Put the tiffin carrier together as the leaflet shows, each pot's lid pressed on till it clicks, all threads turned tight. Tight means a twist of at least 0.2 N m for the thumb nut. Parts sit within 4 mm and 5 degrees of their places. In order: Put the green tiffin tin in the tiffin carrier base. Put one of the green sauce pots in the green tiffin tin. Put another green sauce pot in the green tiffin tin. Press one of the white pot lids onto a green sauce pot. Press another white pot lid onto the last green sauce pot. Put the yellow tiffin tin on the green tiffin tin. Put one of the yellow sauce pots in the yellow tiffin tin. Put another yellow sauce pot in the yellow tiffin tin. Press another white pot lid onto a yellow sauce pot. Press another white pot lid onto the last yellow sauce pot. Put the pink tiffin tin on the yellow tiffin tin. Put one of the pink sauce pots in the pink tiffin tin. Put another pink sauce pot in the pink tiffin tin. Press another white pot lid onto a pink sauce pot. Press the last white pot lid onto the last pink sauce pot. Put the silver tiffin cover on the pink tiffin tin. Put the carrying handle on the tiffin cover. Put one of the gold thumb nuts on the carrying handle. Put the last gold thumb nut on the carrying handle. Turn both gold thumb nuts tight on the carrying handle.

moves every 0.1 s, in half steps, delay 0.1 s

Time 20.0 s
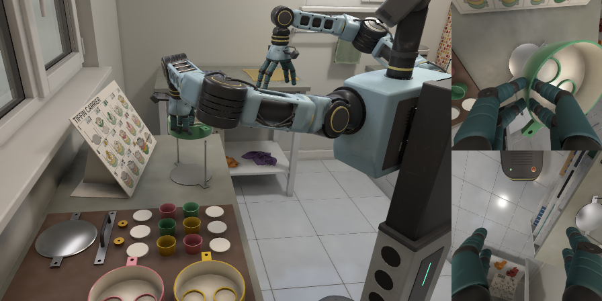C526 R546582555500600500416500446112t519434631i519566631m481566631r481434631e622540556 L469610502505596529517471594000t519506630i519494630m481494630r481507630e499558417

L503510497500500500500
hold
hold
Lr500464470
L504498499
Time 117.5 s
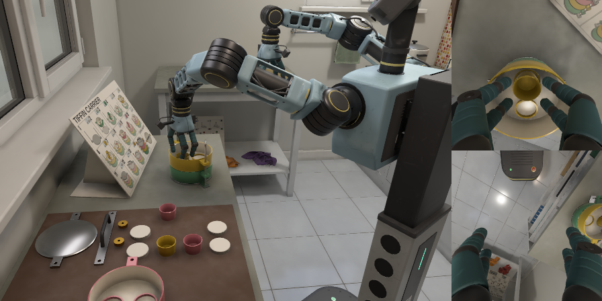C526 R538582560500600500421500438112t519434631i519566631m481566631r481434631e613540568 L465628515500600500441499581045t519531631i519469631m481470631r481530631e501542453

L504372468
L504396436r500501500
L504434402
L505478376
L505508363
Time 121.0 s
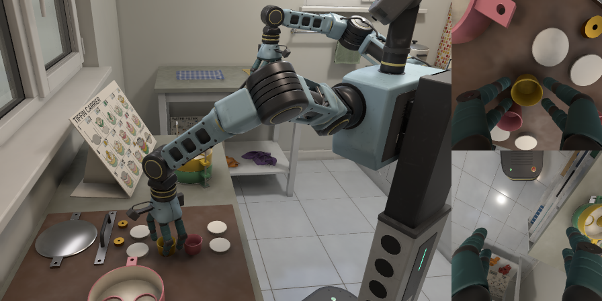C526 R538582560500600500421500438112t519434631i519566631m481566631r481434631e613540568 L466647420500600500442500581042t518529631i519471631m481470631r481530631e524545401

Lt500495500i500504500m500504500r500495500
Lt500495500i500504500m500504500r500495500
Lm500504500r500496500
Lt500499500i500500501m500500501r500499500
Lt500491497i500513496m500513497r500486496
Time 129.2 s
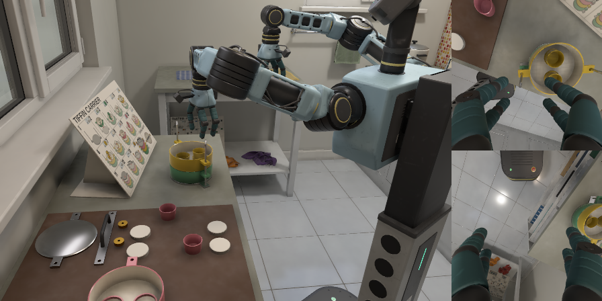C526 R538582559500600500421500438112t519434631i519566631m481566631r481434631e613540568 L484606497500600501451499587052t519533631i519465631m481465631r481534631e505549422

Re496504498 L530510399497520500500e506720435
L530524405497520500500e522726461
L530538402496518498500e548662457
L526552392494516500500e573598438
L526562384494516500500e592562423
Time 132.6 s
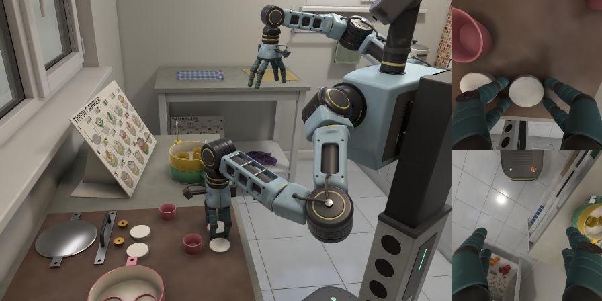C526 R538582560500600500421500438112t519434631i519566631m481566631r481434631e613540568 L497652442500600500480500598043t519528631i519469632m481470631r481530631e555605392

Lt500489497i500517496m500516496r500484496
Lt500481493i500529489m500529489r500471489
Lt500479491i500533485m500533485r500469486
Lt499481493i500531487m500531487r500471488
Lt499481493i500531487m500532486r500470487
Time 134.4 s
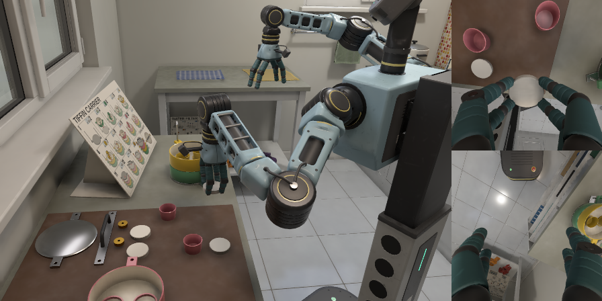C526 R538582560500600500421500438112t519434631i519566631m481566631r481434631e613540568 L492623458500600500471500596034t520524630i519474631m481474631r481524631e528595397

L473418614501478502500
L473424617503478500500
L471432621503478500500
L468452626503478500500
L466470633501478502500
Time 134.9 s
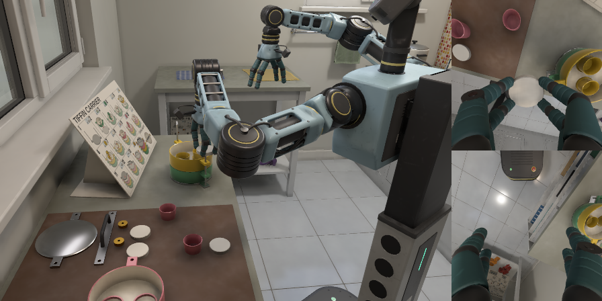C526 R538582560500600500421500438112t519434631i519566631m481566631r481434631e613540568 L486608484500600499457501590034t520524630i519474631m481474631r481524631e506572413

L466486636501476502500
L464494637501478502500i501534484m501534484r501468485
L466510636504480502500e473428630
L468526629504484502500e484442633
L474558606e493464613
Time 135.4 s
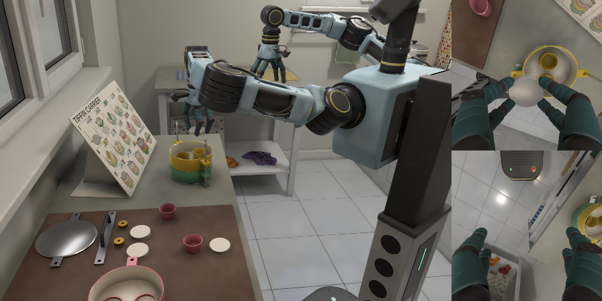C526 R538582560500600500421500438112t519434631i519566631m481566631r481434631e613540568 L477610515501600499443502582034t520524630i519474631m481474631r481524631e499551439

L482582575e499476592
L489588540e499494558
L496576517e498500535
L500548503i501534485m501534484r501467485e499502517
Li501534485m501534484r501467485
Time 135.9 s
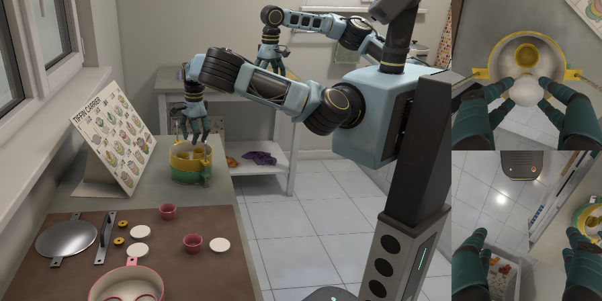C526 R538582560500600500421500438112t519434631i519566631m481566631r481434631e613540568 L475624522501600499442501581034t520524630i519474631m481474631r481524631e498548452

Li501534485m501534484r501467485
Li501534485m501534484r501467485
Li501534485m501534484r501467485
L500498497500500503500t498479493i501534485m501534484r501468485
L487500488493500511500i501534485m501534484r501468485
L471504475487500519500i501534485m501534484r501468485
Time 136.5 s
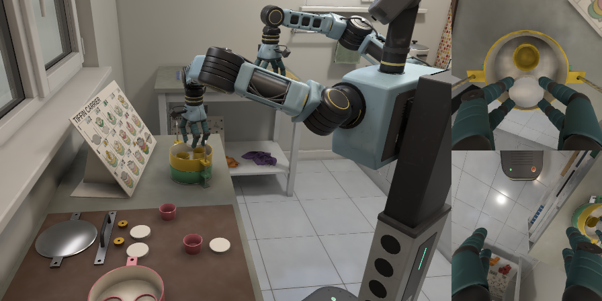C526 R538582560500600500421500438112t519434631i519566631m481566631r481434631e613540568 L474626521497600498442500581034t519524630i519474631m481474631r481524631e498548452

L460516468482500525500i501534484m501534484r501467485
L460526468481500527500i501534484m501534484r501467485
L474532478486500520500i501534485m501534484r501468485
L488530489i501534485m501534484r501468485
L495520494i502534485m501534484r502468485
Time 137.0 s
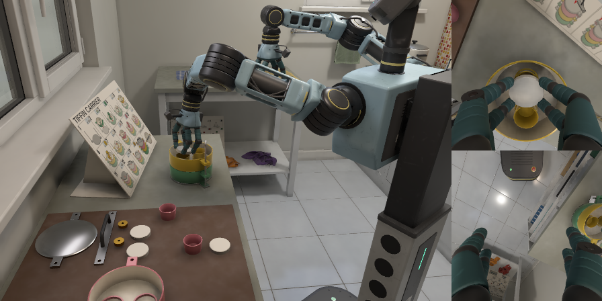C526 R538582560500600500421500438112t519434631i519566631m481566631r481434631e613540568 L467631516483598488442500581034t519524630i519474631m481474631r481524631e499547456

L496512493500500500500i502534485m501534484r502468485
L494504492506500492500i502534485m502534484r502468485
L495502494514500483500i502534485m502534484r502468485
L496504495519500476500i502534485m502534484r502468485
L499504496519500473500i502534485m502534484r502468485e495518481
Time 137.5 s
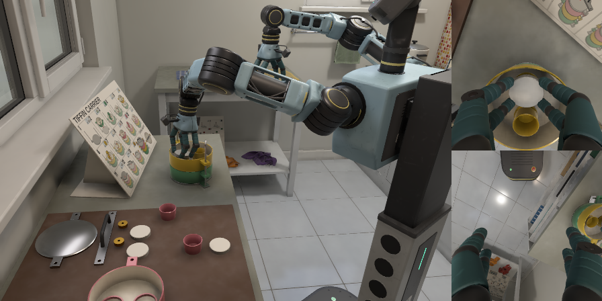C526 R538582560500600500421500438112t519434631i519566631m481566631r481434631e613540568 L465633515491599494442500581034t519524630i519474631m481474631r481524631e498550453

L500504497513500481500i502534485m502534484r502468485
L504502499i502534485m502534484r502468485
L504500502503500497500i502534485m502534484r502468485
L506500500i502534485m502534484r502468485
Li502534485m502534484r502468485
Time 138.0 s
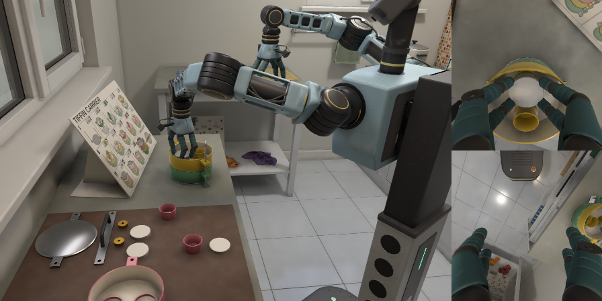C526 R538582560500600500421500438112t519434631i519566631m481566631r481434631e613540568 L465634516500600500442500581034t519524630i519474631m481474631r481524631e497551451

Li502534485m502534484r502468485
Li502534485m502534484r502467485
Lt499479493i502534485m502534484r502467485
Li502534485m502534484r502468485
Li502534485m502534484r502468485
L503500497i502534485m502534484r502468485
Li502534485m502534484r502468485
Li502534485m502534484r502468485
L504500499i502534485m502534484r502468485
Li502534485m502534484r502468485
Li502534485m502534484r502468485
Li502534485m502534484r502468485
L504504499i502534485m502534484r502467485
L504508499i502534485m502534484r502468485
L504512499i502534485m502534484r502468485
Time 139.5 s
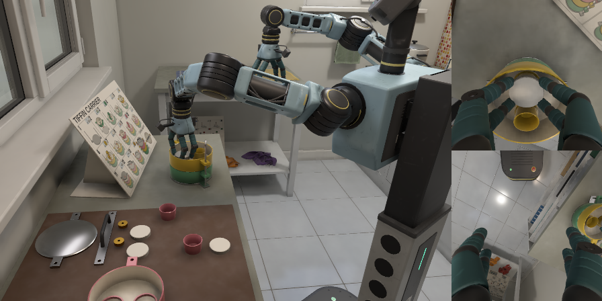C526 R538582560500600500421500438112t519434631i519566631m481566631r481434631e613540568 L466634515500600500442500581034t519524630i519474631m481475631r481524631e497551451

L502514499i502534485m502534484r502467485
L502518499i502534485m502534484r502467485e500500513
L502518499i502534485m502534484r502467485
Lt499478491r500467484
hold
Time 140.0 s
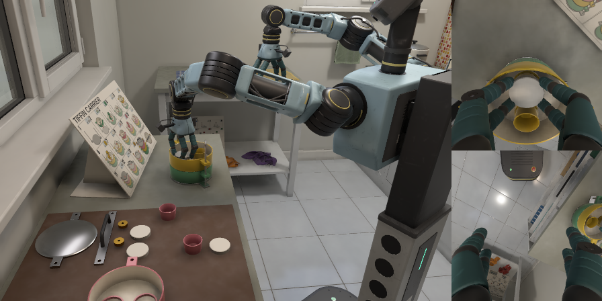C526 R538582559500600500421500438112t519434631i519566631m481566631r481434631e613540568 L466635515500600500442499581034t519524630i519474631m481475630r481524631e498551452

hold
L503512497t499477491i500535483m500535483r500466483
L503506497t499482494i500528489m500528489r500472489
L503502497t500494499i500510498m500510498r500490498
L503496497t500501500i500499500m500499500r500501500
L503474497t500503500i500497500m500497500r500503500
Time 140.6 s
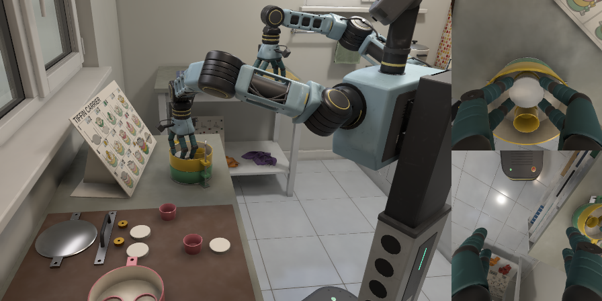C526 R538582560500600500421500438112t519434631i519566631m481566631r481434631e613540568 L466634515500600500442500581037t520526630i519473631m481473631r481526631e498550452

L504446499t500505500i500495500m500495500r500505500
L504408499t499507500i500493500m500493500r500507500
L503382495t499506501i500494500m500494500r500507500
L499374477i500497500r500504500
L493384454500504500500m500499500
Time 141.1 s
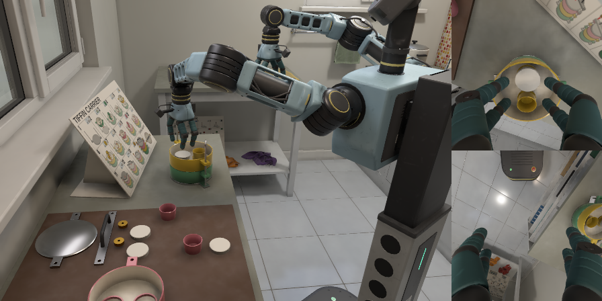C526 R538582560500600500421500438112t519434631i519566631m481566631r481434631e613540568 L465616514500600501442499581052t519534631i519466631m481466631r481534631e500544447

L483426418499508498500
L474474388497514500500e505530410
L471514373497518500500
L470536368498522501500
L471546370498524501500
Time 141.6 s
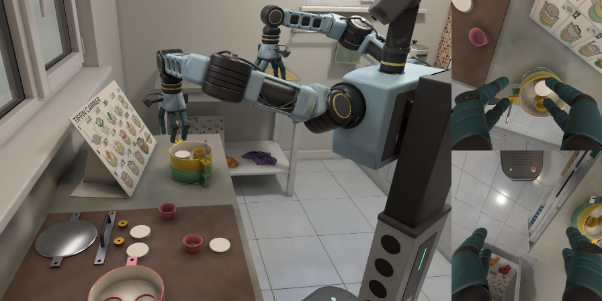C526 R538582559500600500421500438112t519434631i519566631m481566631r481434631e613540568 L460610492500600501450499587052t519534631i519466631m481466631r481534631e502551428

L473550371497524500500
L474552373497524500500
L475554374497522500500e529656447
L475556374497522500500
L474556370497522500500
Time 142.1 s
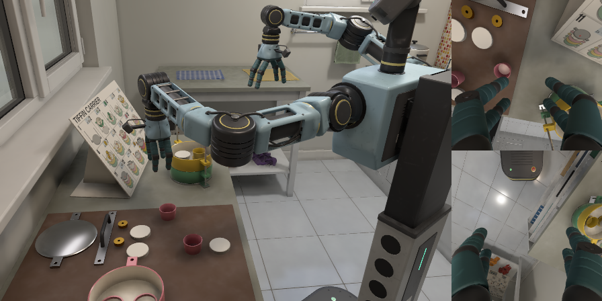C526 R538582560500600500421500438112t519434631i519566631m481566631r481434631e613540568 L453621466500600502466498594052t519534631i519466631m481466631r481534631e507580413

L474556370496522501500
L476558372496520501500
L477568383496516501500
L479578397
L486578428
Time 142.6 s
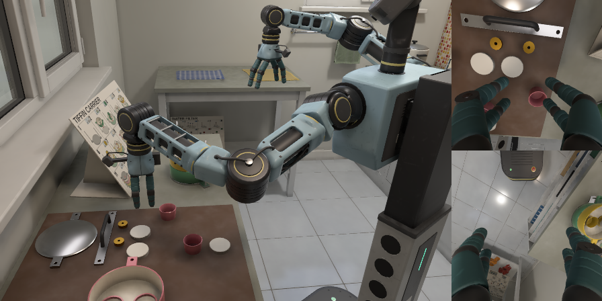C526 R538582560500600500421500438112t519434631i519566631m481566631r481434631e613540568 L446636439501600501479499598052t519534631i519466631m481466631r481534631e515594408

L494568455497502503500
L500544479
hold
hold
L502498499500500500500
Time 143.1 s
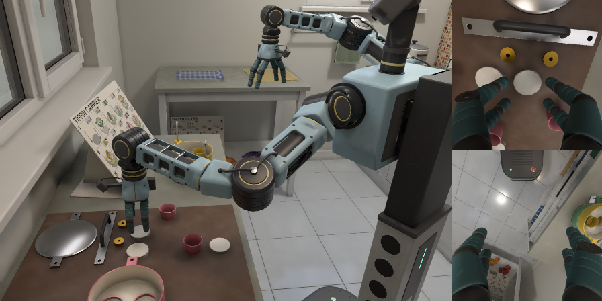C526 R538582560500600500421500438112t519434631i519566631m481566631r481434631e613540568 L446644435500600500480500598052t519534631i519466631m481466631r481534631e517597407

hold
hold
hold
L504518502
L505538503
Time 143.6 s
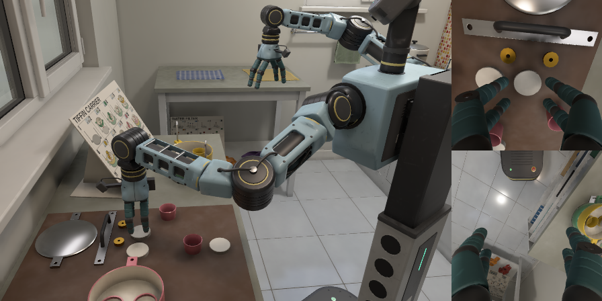C526 R538582560500600500421500438112t519434631i519566631m481566631r481434631e613540568 L445644435500600500480500598052t519534631i519466631m481466631r481534631e517597407

L504548502
L504542499
L504526499
L504512499
hold
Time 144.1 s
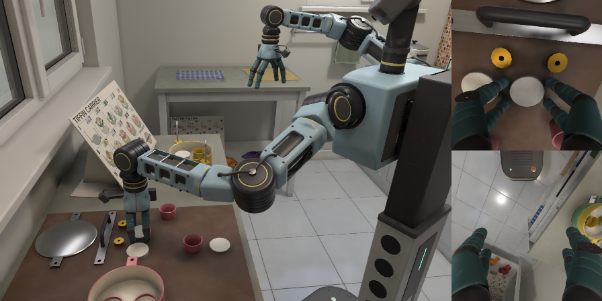C526 R538582560500600500421500438112t519434631i519566631m481566631r481434631e613540568 L446652435500600500480500598052t519534631i519466631m481466631r481534631e518598408

Lt500494500i500506500m500506500r500494500
Lt500488500i500512500m500512500r500488500
Lt500494500i500505500m500505500r500495500
Lt500489497i500517496m500517496r500483496
Lt500481493i500531488m500530488r500470488
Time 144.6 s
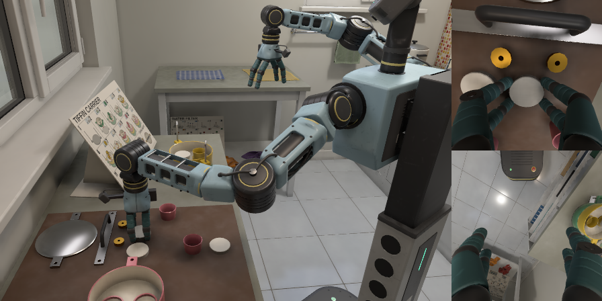C526 R538582560500600500421500438112t519434631i519566631m481566631r481434631e613540568 L446652435500600500480500598038t519527631i519473631m481473631r481527631e518598408

Lt500474489i500540480m500540480r500461481
hold
Lm500538481
Lt499477491
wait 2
L503474500
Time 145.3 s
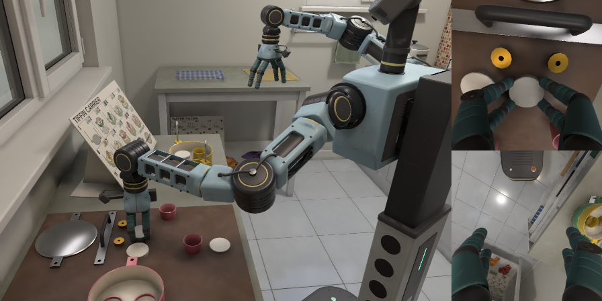C526 R538582560500600500421500438112t519434631i519566631m481566631r481434631e613540568 L446652435500600500480500598034t520524630i519474630m481475630r481524630e518598408

L503444500
L505408506
L512386514
L522384539500498500500
L534396568500496500500e479460502
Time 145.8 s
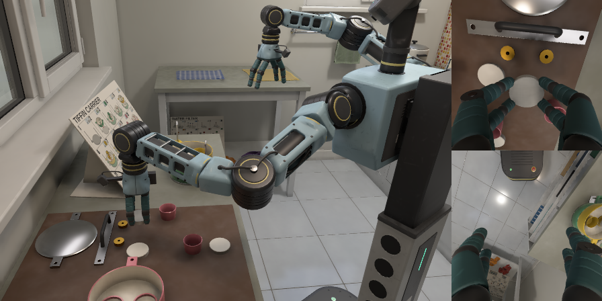C526 R538582560500600500421500438112t519434631i519566631m481566631r481434631e613540568 L447632439499600500479499598034t520524630i519474630m481475630r481524630e516595407

L544416596499492498500
L551432611499490498500
L555440618502486499500
L558444619502484499500
L556446620502484499500
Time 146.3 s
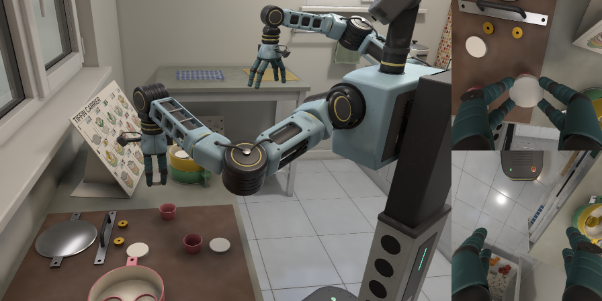C526 R538582560500600500421500438112t519434631i519566631m481566631r481434631e613540568 L457619460499600499472500596034t520524630i519474630m481475630r481524630e511586410

L558448619502484499500
L556448620502484499500
L558450621503484497500
L558458621504484499500e476372562
L560468624504484499500e481386576
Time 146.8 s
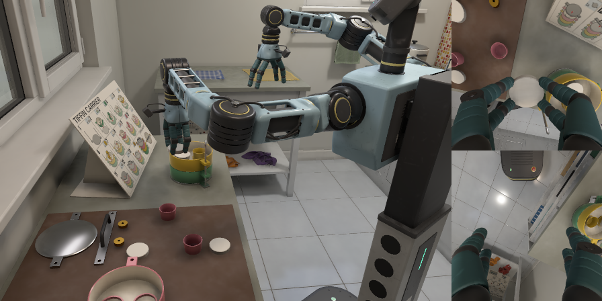C526 R538582560500600500421500438112t519434631i519566631m481566631r481434631e613540568 L468609486499600499461501592034t520524630i519474630m481475630r481524630e504562418

L560480627504484499500e484402589
L561490629502484499500e487414602
L561496632502484499500
L563502630503484500500
L561510629504484499500
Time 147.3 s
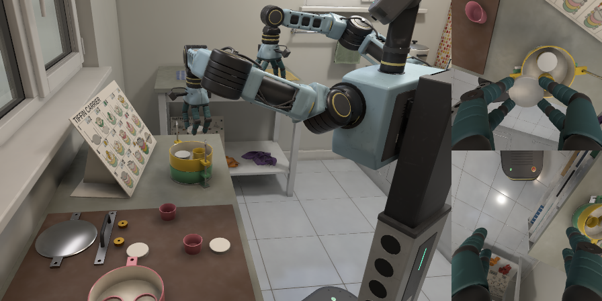C526 R538582560500600500421500438112t519434631i519566631m481566631r481434631e613540568 L482607515499600498449501586034t520524630i519474630m481475630r481524630e501543440

L558526619504484499500t499478492i501539481m501538481r501463482
L544556593504486499500i501539481m501538481r501463482
L531586565503488500500i501538481m501538481r501463482
L517594536503492500500i501538481m501538481r501463482e490530550
L509580516i501538481m501538481r501463482
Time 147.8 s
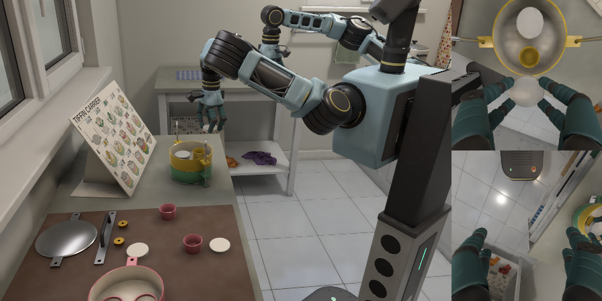C526 R538582560500600500421500438112t519434631i519566631m481566631r481434631e613540568 L489619531500600499442501582034t520524630i519475630m481475630r481525630e502541460

L505548506i501538481m501538481r501463482
L504522502i501538481m501538481r501463482
Li501538481m501538481r501463482
Li501538481m501538481r501463482
Li501538480m501538480r502463481
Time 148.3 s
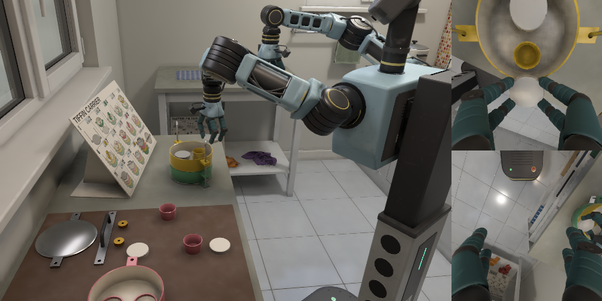C526 R538582560500600500421500438112t519434631i519566631m481566631r481434631e613540568 L489626532500600500442500581034t520524630i519475630m481475630r481525630e501544461

L500498497502500499500i502538480m502538480r502463481
L487500488508500491500t498478492i502538480m502538480r502463481
L471500475513500481500i502538481m502538481r502463482
L456504464518500475500i502538481m502538481r502463482
L451508460519500473500i502538481m502538481r502463482e487530453
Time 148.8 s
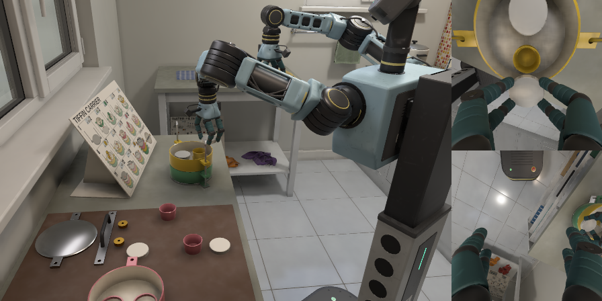C526 R538582560500600500421500438112t519434631i519566631m481566631r481434631e613540568 L485626529509599506442500581034t519525630i519475630m481475630r481525630e499547455

L455518465516500481500i502538481m502538481r502463482e494518471
L464526473i502538481m502538481r502463482e498506494
L480530483502500499500i502538481m502538481r502463482
L494526492i502538481m502538481r502463482
L504518499i502538481m502538481r502463482
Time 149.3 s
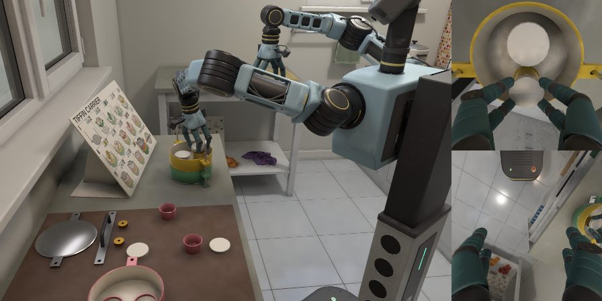C526 R538582560500600500421500438112t519434631i519566631m481566631r481434631e613540568 L478632524517598512442500581034t519525630i519475630m481475630r481525630e498550452

L508508504500500503500i502538481m502538481r502463482
L511504504493500511500i502538481m502538481r502463482
L511502504487500519500i502538481m502538481r502463482
L509502505481500527500i502538480m502538480r502463481
L508502504481500527500i502538480m502538480r502463481e511478538
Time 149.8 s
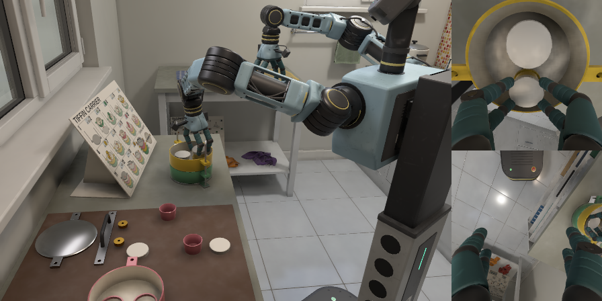C526 R538582560500600500421500438112t519434631i519566631m481566631r481434631e613540568 L479633525508599506442500581034t519525630i519475630m481475630r481525630e499547455

L506504500486500520500i502538480m502538480r502463481e506490529
Li502538480m502538480r502463481
L500502497i502538480m502538480r502463481
Li502538480m502538480r502463481
Li502538480m502538480r502463481
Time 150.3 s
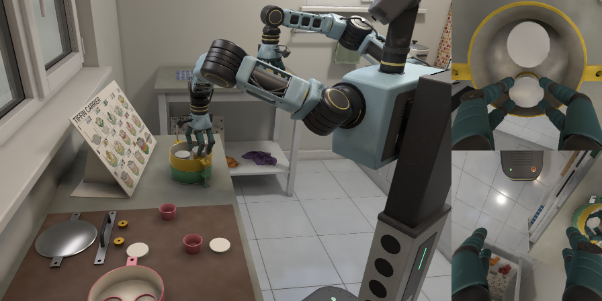C526 R538582560500600500421500438112t519434631i519566631m481566631r481434631e613540568 L479634525500600500442500581034t519525630i519475630m481475630r481525630e500545458

Li502538480m502538480r502463481
Li502538480m502538480r502463481
Li502538480m502538480r502463481
L504502499i502538480m502538480r502463481
L504506499i502538480m502538480r502463481
L503510500i502538480m502538480r502463481
L503512500i502538481m502538480r502463481
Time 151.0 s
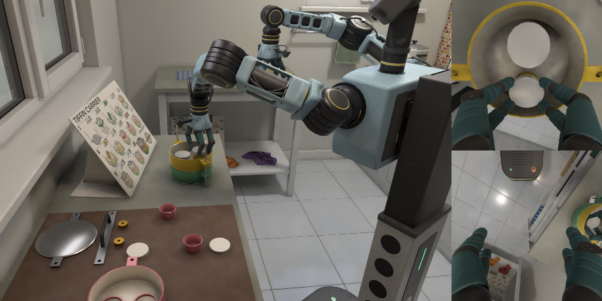C526 R538582560500600500421500438112t519434631i519566631m481566631r481434631e613540568 L479634525500600500442500581034t519525630i519475630m481475630r481525630e500546459

L503514500i502538481m502538480r502463481
L503518500i502538481m502538480r502463481
Li502538481m502538480r502463481
Lt500476491m500537482r500463482
hold
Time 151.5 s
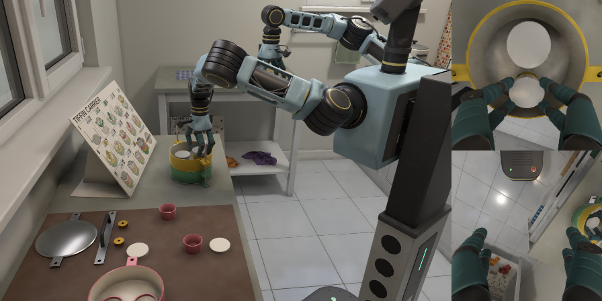C526 R538582559500600500421500438112t519434631i519566631m481566631r481434631e613540568 L479635525500600500442499581034t520525630i519475630m481475630r481525630e500546459

hold
L502510499
L502506499t499482494i500530488m500529488r500471488
L502502499t500494498i500511497m500510497r500490497
L502494499t500501500i500499500m500499500r500501500
L502474499501498502500t500503500i500497500m500497500r500503500
L503446497503498503500t500504500i500497500m500497500r500503500
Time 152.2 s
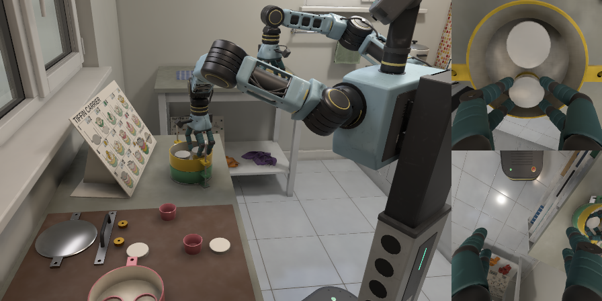C526 R538582560500600500421500438112t519434631i519566631m481566631r481434631e613540568 L479634525500600500442500582038t520526630i519473630m481473630r481527630e500545459

L505410496505500503500
L507386489505500503500
L501382467505498503500i500499500m500498500r500502500
L497394437503494503500t498496502i500505501m500505501r500495501
L491422403503482503500t498499501i500503500m500503500r500497500e512504390
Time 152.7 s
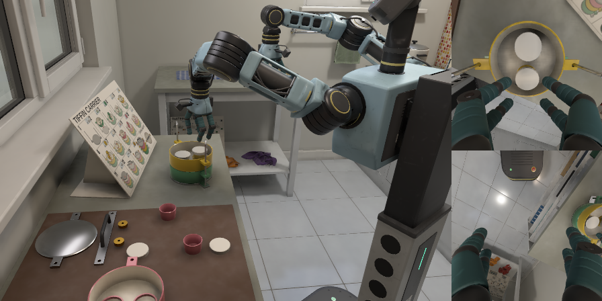C526 R538582560500600500421500438112t519434631i519566631m481566631r481434631e613540568 L479614522497600504441495581043t520530630i519470630m481470630r481529630e503538447

L488452380503468503500t499490498i500517496m500517496r500483496e512530372
L488478364503452503500t500495500i500504500m500504500r500496500e513560366
L489492366503444503500i500503501m500503501r500497501
L493500386500448503500t500498501i500499502m500499502r500501502
L496506412500458503500t500493499i500510498m500510498r500490498e502644431
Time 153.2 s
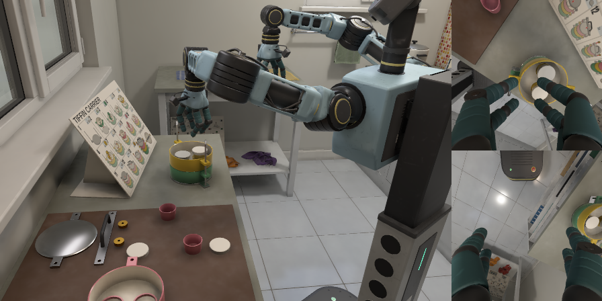C526 R538582559500600500421500438112t519434631i519566631m481566631r481434631e613540568 L475606494493600507419490558027t519522631i519479631m481479630r481521631e506552418

L499508433497468503500t500484494i500525490m500524490r500476490e491700476
L500508438497468503500t500498499i500504499m500504499r500496499e497712505
L496516417497458503500t500505502i500491503m500491503r500509503e523668496
L494522387498446504500e550598463
L492526366498438504500t500504502e567552436
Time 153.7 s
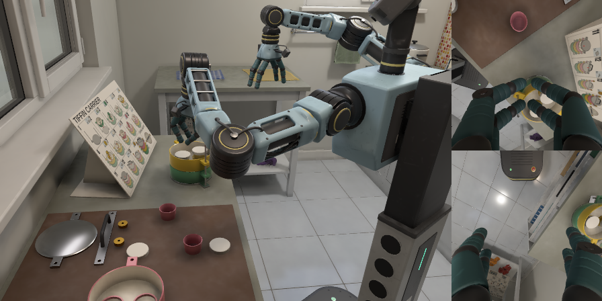C526 R538582560500600500421500438112t519434631i519566631m481566631r481434631e613540568 L473608481490599506408489537016t519518630i519486629m481485629r481514629e508590414

L490524357497434505500e573526425
L488524358497432505500e574518433
L486526363495432507500e573516441
L488528364495432507500e573510447
L488526364494434505500e571502451
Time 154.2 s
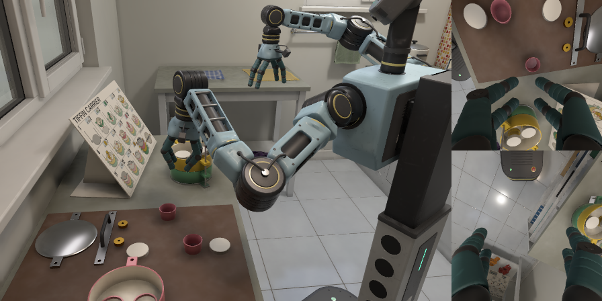C526 R538582560500600500421500438112t519434631i519566631m481566631r481434631e613540568 L470614449485599499402485485024t519520631i519480631m481480631r481520631e525596400

L488524361494434505500e566504460
L488524361494434505500e558510472
L488526361494432505500e549512480
L488526364494434505500
L488528364494438505500
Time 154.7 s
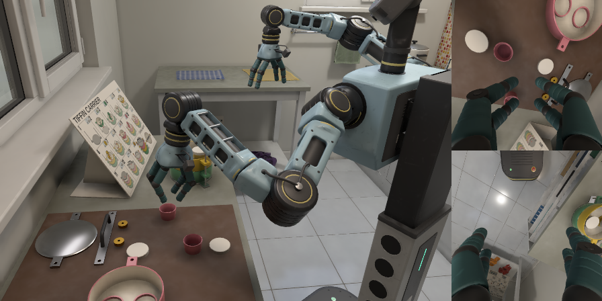C526 R538582560500600500421500438112t519434631i519566631m481566631r481434631e613540568 L467619422484598490418481445024t519520631i519480631m481480631r481520631e537598394

L489530366494446505500
L490542373494460505500
L492554384493474504500e527516498
L495562413493486504500
L499562446493494504500
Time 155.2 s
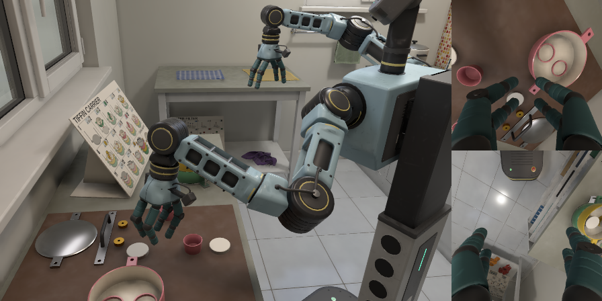C526 R538582560500600500421500438112t519434631i519566631m481566631r481434631e613540568 L464629394486597482441477423024t519520631i519480631m481480631r481520631e543601393

L501546473
L502524490495500504500
hold
hold
hold
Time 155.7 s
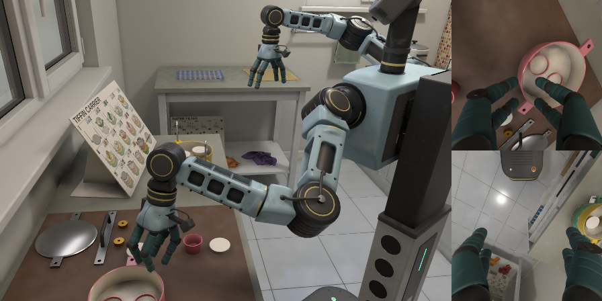C526 R538582560500600500421500438112t519434631i519566631m481566631r481434631e613540568 L463635391484597479442474423024t519520631i519480631m481480631r481520631e545603393

L503516497
L503534497
L505550496
L504554499
L504546499
